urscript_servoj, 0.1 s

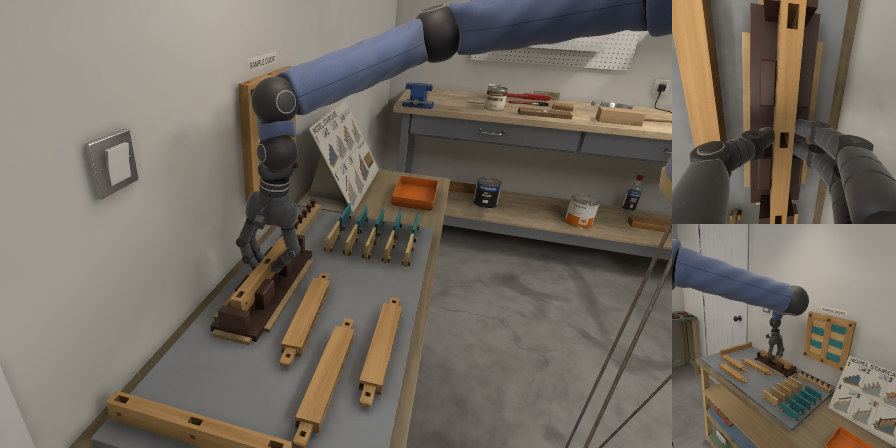R joints 76 28 -96 82 -71 -16 142, 859 -131 92, 12 1 -99, 99 0 12, 20, tips 0 -23 176, 15 20 178, -15 20 178. Torso joints 882. Base. Camera 493 643 637, 23 -85 -46, -96 -28 4
servoj([1.3336, 0.4860, -1.6827, 1.4238, -1.2384, -0.2724, 2.4752])
rq_move(221)
set_thumb([0.000, -0.023, 0.176])
set_index([0.015, 0.020, 0.178])
set_middle([-0.015, 0.020, 0.178])
set_torso([0.882])
set_base([0.000, 0.000, 0.0000])

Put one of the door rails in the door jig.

servoj([1.3314, 0.4876, -1.6826, 1.4236, -1.2350, -0.2740, 2.4729])
rq_move(213)
set_thumb([0.000, -0.026, 0.176])
set_index([0.015, 0.023, 0.178])
set_middle([-0.015, 0.023, 0.178])
